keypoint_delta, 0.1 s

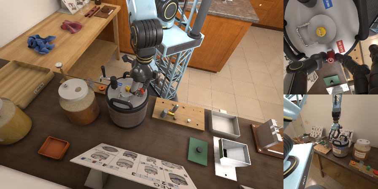R 33 518 428, 1 100 0, 61 -1 80, 15, tips 0 -20 176, 30 102 173, 0 18 178, -30 96 176. Base. Camera 763, 5 79 61, 100 -7 0

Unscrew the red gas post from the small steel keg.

R502499500497501497501500505t500499500i500502499m500499500r500501500 B500500500
